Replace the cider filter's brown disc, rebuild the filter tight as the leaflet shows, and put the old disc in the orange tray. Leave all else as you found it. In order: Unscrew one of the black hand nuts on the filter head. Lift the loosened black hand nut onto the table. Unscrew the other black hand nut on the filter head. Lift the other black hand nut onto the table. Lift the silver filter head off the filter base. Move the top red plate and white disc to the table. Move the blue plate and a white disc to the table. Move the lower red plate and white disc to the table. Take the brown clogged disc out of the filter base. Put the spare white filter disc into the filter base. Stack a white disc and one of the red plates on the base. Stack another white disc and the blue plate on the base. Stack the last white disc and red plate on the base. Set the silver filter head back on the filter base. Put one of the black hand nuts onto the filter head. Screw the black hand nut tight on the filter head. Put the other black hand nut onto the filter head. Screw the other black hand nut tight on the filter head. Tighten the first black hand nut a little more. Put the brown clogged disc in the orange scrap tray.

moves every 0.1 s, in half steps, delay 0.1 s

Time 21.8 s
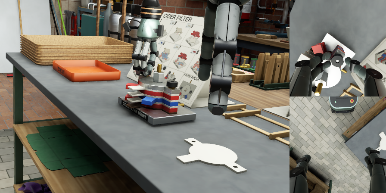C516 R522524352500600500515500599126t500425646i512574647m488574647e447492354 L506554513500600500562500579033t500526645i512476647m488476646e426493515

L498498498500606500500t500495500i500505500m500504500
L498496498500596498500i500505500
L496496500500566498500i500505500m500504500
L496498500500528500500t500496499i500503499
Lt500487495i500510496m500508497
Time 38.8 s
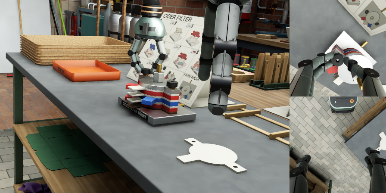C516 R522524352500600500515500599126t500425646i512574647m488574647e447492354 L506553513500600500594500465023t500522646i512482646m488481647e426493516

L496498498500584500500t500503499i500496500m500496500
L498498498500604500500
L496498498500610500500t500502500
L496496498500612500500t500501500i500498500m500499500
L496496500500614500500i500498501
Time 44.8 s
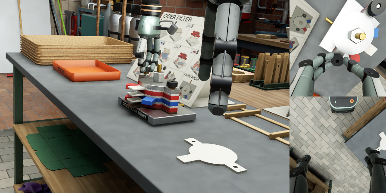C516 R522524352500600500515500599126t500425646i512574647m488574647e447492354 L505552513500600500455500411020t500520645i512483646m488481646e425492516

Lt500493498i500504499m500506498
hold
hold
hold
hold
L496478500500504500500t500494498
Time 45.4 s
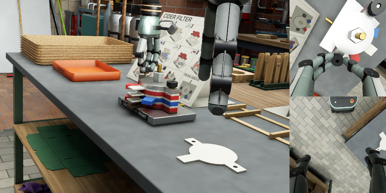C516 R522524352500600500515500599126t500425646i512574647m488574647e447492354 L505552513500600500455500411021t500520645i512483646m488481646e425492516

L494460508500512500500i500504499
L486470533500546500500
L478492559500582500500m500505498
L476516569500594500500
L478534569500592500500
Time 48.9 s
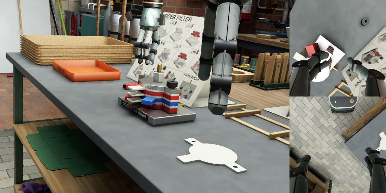C516 R522524352500600500515500599126t500425646i512574647m488574647e447492354 L509544518500600500552499585042t500530645i512471646m488471646e429488518

L541460390498580500500
L543484390500580500500
L541506396500576500500
L534518412500564500500
L524520433500550500500
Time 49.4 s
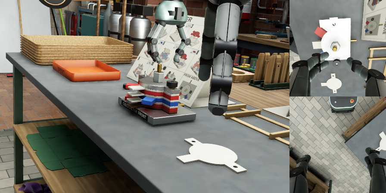C516 R522524352500600500515500599126t500425646i512574647m488574647e447492354 L521541490500600499595500531042t500530645i512471646m488471646e443501495

L515514457500532500500
L506506476500516498500
L499502492500506498500
hold
hold
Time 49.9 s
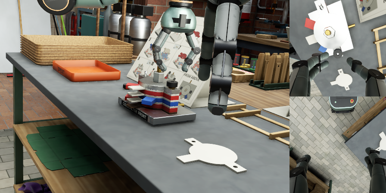C516 R522524352500600500515500599126t500425646i512574647m488574647e447492354 L523544484500600499599500515042t500530645i512471646m488471646e445503489

hold
L498518498502504500500
L498538498502508500500
L498538498500506500500
L498530500t500496500i500504500m500504500
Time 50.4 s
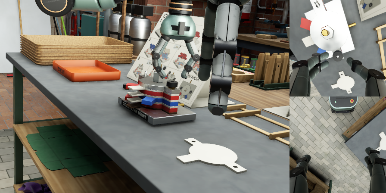C516 R522524352500600500515500599126t500425646i512574647m488574647e447492354 L523550484500600500599500511042t500530645i512471646m488471646e444505487

L498520500t500488500i500512500m500512500
L498512498t500488500
L498504498t500498500i500501500m500501500
Lt500491497i500507498m500507498
Lt500478490i500516494m500517494
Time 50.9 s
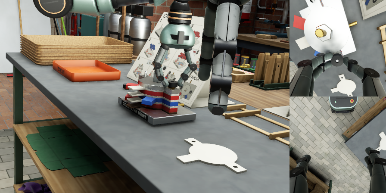C516 R522524352500600500515500599126t500425646i512574647m488574647e447492354 L523554484500600500599500511024t500521645i512480646m488480646e444505486

Lt500469484i500524490m500524490
L496496498500494500500t500476489i500516494m500518493
L496496498500464500500t500476488i500517493m500519492
L496496500500428500500t500472486i500520492m500522491
L496496500500404500500t500473486m500521491
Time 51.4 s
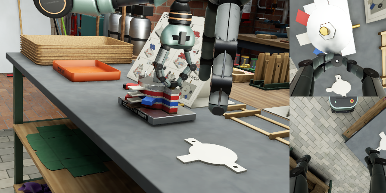C516 R522524352500600500515500599126t500425646i512574647m488574647e447492354 L523554484500600500593500538018t500518644i512484645m488483646e444505486

L496496500500392500500
L496496498502390500500
L496496498502388500500t500477489i500516494m500518493
L496496498500388500500t500479491i500514495m500516494
L496496498500386498500t500481492i500513495m500514495
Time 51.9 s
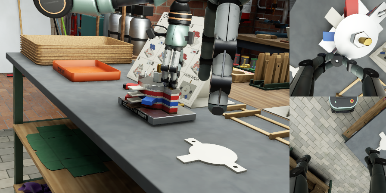C516 R522524352500600500515500599126t500425646i512574647m488574647e447492354 L523554484499600500515500599018t500518644i512483646m488482646e444505486

L496496498500384498500t500485494i500510496m500511496
L496496498500388500500t500486495i500509497m500511497
L496496498500388500500t500487495i500508497m500510497
L498496498500388500500t500488496m500510497
L498496498500388500500t500490496i500506498m500508497
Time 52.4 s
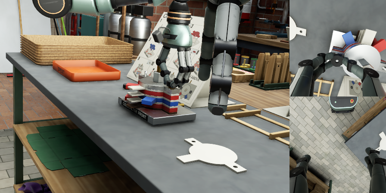C516 R522524352500600500515500599126t500425646i512574647m488574647e447492354 L523554484500600500420500560019t500519645i512483646m488482646e443505487

L498496498500386500500t500491497i500505499m500507498
L498496498500388500500t500492497i500504499m500506498
L498496498500386500500t500494498i500503499m500505499
L498496500500386500500i500504499
L498496500500388500500
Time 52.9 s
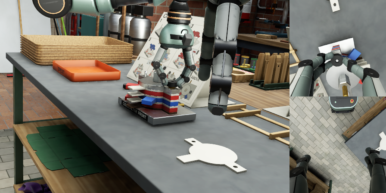C516 R522524352500600500515500599126t500425646i512574647m488574647e447492354 L523554484500600499408500460020t500519645i512482646m488481646e443505487

L498498500502386500500t500495499i500502500m500504499
L498498500502388500500
L496498500500386500500i500502499
L496498500500386500500t500495498m500503499
L498498500500384500500t500497499i500500499m500502499
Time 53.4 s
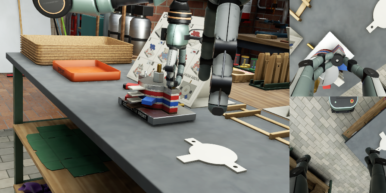C516 R522524352500600500515500599126t500425646i512574647m488574647e447492354 L523554484500600500492500400021t500520646i512482646m488482647e444505486

L498498500500388500500t500498499m500501499
L496498500500386500500t500496499m500502499
L496498500500386500500t500493498i500503500m500505499
L498498500500390500500t500492497i500505499
L498498500500406500500t500497499i500502500m500502500
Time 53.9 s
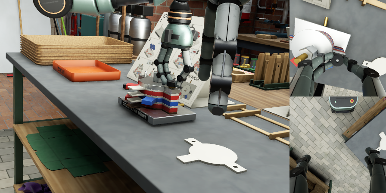C516 R522524352500600500515500599126t500425646i512574647m488574647e447492354 L523554484500600500583500444021t500520645i512482646m488482646e444505486

L496496500502434500500t500501500i500499500m500499500
L496496500502480500500t500503500i500497500m500497500
L498498498500526500500t500503500i500496500m500496500
L498498498500568500500t500503500i500496500m500496500
L498496498500598500500
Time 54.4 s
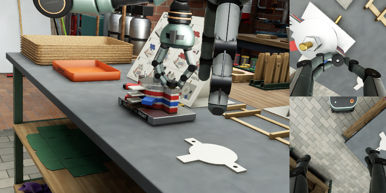C516 R522524352500600500515500599126t500425646i512574647m488574647e447492354 L523554484500600500585500447028t500524646i512479646m488478646e444505486

L496496498500612500500t500502500i500498500m500498500
L496498496500612500500i500498500m500498500
L496498498500612500500
L496496498498612500500
L496496500498612500500
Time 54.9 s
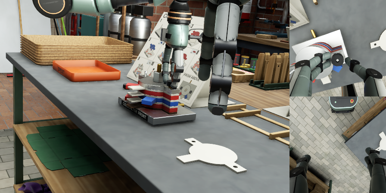C516 R522524352500600500515500599126t500425646i512574647m488574647e447492354 L523554484500600500495500400033t500526646i512476646m488476646e444505486

L498498500500614500500
L498498500500614498500
L496496498500614500500
L496496500500614500500
L498498498500614500500
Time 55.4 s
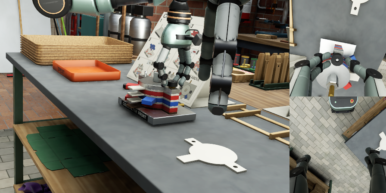C516 R522524352500600500515500599126t500425646i512574647m488574647e447492354 L523554484500600500410500456033t500526646i512476646m488476646e443505487

L498498500500612500500
L498498500500614500500
L498496500500614500500
L498496500500614500500
L498496500500614500500
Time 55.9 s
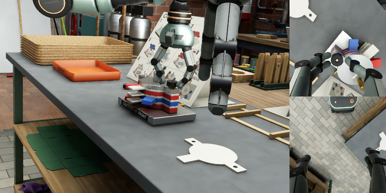C516 R522524352500600500515500599126t500425646i512574647m488574647e447492354 L523554484499600500418500557033t500526646i512476646m488476646e444505487

L498498498500616500500
L498498498500614500500
L498498498500610500500
L498496500500612500500
L498496498500614500500
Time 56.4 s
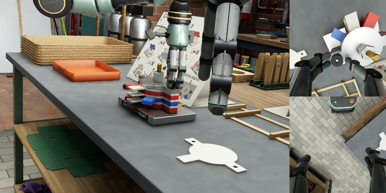C516 R522524352500600500515500599126t500425646i512574647m488574647e447492354 L523554484499600500511500599033t500526646i512476646m488476646e444505486

L498498498500612500500
L498498498500612500500
L498498498500614500500t500499500m500501500
L498496498500604500500t500495500i500504500m500505500
L498496498498594500500
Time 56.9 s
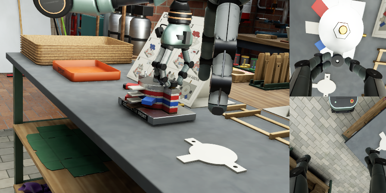C516 R522524352500600500515500599126t500425646i512574647m488574647e447492354 L523554484500600500592500540030t500524646i512477646m488477647e444505486

L498496498500566500500t500495500i500504500m500505500
L498498498500530498500t500496499i500502500
Lt500488496i500507498m500508498
L496498498500500500500t500485494i500509497m500510496
Lt500487495i500507497
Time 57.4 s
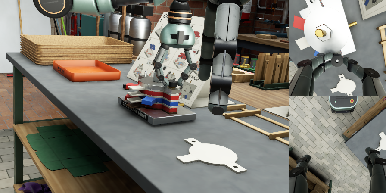C516 R522524352500600500515500599126t500425646i512574647m488574647e447492354 L523554484500600500599500511021t500520645i512482645m488481646e444505486

L496496498500476500500t500486495i500508498m500511496
L496496498500440500500
L496496498500414500500t500485495m500512496
L496496498500398500500t500486495
L496496498500390500500t500488496i500506498m500510497
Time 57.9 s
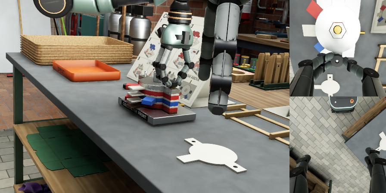C516 R522524352500600500515500599126t500425646i512574647m488574647e447492354 L523554484500600500576500565020t500519645i512483646m488481646e444505486

L496496498500386500500t500489496i500505498m500509497
L496496498500388500500t500491497i500504499m500508498
L496496498500388500500i500503499
L498496498500386500500t500492497
L498496498500388500500m500507498
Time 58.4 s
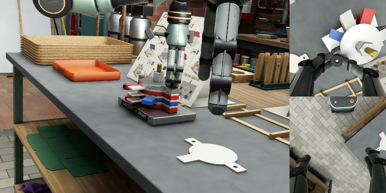C516 R522524352500600500515500599126t500425646i512574647m488574647e447492354 L523554484500600500480500598021t500519645i512482646m488481646e444505487

L498496498502388500500t500493498i500503499
L498498498502388500500
L498498498500384500500
L498496500500384498500
L498496500500388500500
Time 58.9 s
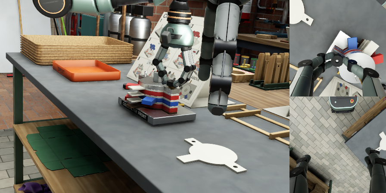C516 R522524352500600500515500599126t500425646i512574647m488574647e447492354 L523554484500600500405500531021t500520645i512482646m488481646e443505487

L498498500500386500500i500502499
L498498500500384500500m500506498
L498496500502386500500t500493498
L498498500502388500500
L498498500500386500500i500503499m500507498
